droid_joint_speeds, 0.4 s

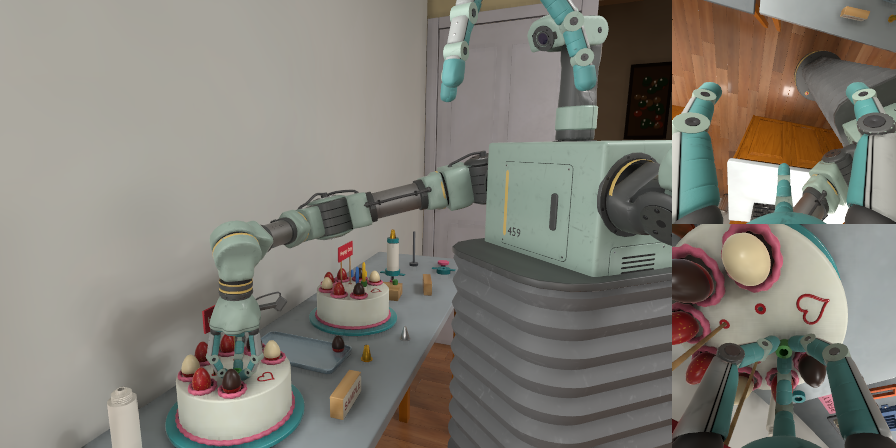R joints 76 18 -80 63 -142 108 112, 624 -143 111, 4 -4 -100, 23 97 -3, 13, tips 0 -14 147, 12 7 146, -12 8 147. L joints 149 39 -108 88 -104 147 -98, 382 247 581, 0 0 -100, 0 -100 0, 142, tips 0 82 147, 71 -41 147, -71 -41 147. Torso joints 455. Base. Camera 667 632 522, -29 -94 -18, -95 30 -2

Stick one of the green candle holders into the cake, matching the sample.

[0.08, 0.03, -0.01, 0.07, 0.02, 0.08, 0.00, 0.86, 0.003, -0.046, 0.017, 0.044, 0.028, 0.022, -0.052, 0.031, 0.027, 0.00, 0.00, 0.00, 0.01, 0.00, 0.00, 0.00, 0.00, 0.000, 0.000, 0.000, 0.000, 0.000, 0.000, 0.000, 0.000, 0.000, 0.000, 0.000, 0.000, 0.000]
